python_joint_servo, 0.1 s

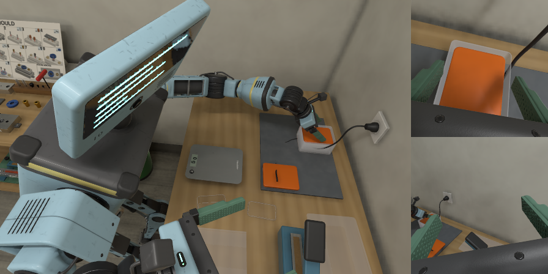R joints 51 100 22 132 -91 35 23, 442 -281 510, 87 48 -7, 48 -84 23, 110. L joints 93 37 -53 70 -136 59 27, 768 330 104, 72 -1 -69, -2 -100 0, 94. Torso joints 379. Base. Camera 384 -406 854, -7 65 -76, 99 11 0
right.servo_j([0.897, 1.746, 0.375, 2.304, -1.582, 0.609, 0.393])
right.gripper.move(0.110)
left.servo_j([1.625, 0.643, -0.931, 1.225, -2.374, 1.023, 0.468])
left.gripper.move(0.094)
torso.move(0.379)
base.move(0.000, 0.000, 0.000)

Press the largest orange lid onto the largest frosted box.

left.servo_j([1.620, 0.686, -0.921, 1.320, -2.373, 1.073, 0.504])
